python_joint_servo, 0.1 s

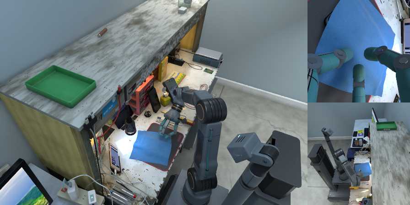R joints 51 10 115 -6 119 -124, 320 -96 795, 8 79 -61, 90 21 39, 19, tips 0 -18 147, 15 8 146, -16 9 147. Torso joints 153. Camera 93 568 1689, 30 -67 -68, -89 -45 4
arm.servo_j([0.885, 0.168, 2.015, -0.099, 2.069, -2.165])
arm.gripper.move(0.019)
arm.move_thumb(0.000, -0.018, 0.147)
arm.move_index(0.015, 0.008, 0.146)
arm.move_middle(-0.016, 0.009, 0.147)
torso.move(0.153)

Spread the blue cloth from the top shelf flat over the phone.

arm.servo_j([0.911, 0.199, 2.032, -0.111, 2.030, -2.201])
arm.gripper.move(0.020)
arm.move_thumb(0.000, -0.017, 0.147)
arm.move_index(0.016, 0.009, 0.147)
